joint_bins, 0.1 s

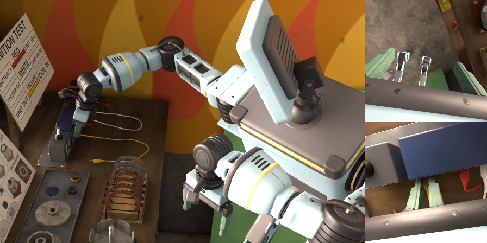R joints 95 105 -81 91 87 -63 36, 332 -727 873, 18 -19 -97, -74 -68 0, 11. L joints 132 7 -85 94 -76 96 -92, 431 -39 1033, 0 0 -100, 0 -100 0, 110. Torso joints 387. Base. Camera 1122 470 1902, -62 -55 -56, -69 72 7

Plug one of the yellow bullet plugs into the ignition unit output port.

128 128 128 127 129 128 127 60 128 128 128 128 128 128 128 255 128 128 128 128
